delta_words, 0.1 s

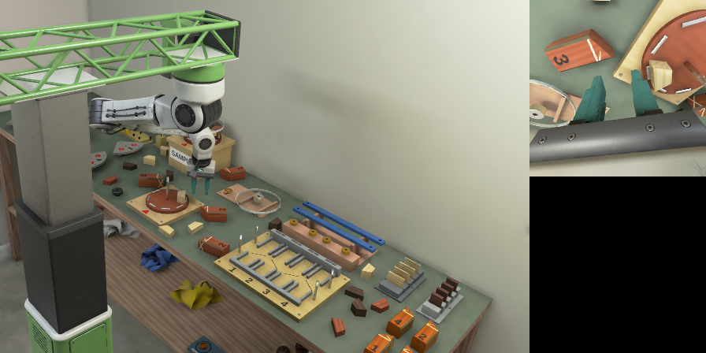R -137 1019 1739, 0 99 14, -100 -1 2, 37. Base. Camera 1126, 5 48 88, 100 -10 0

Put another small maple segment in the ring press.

R right 50 near 25 cw 3 B500500500
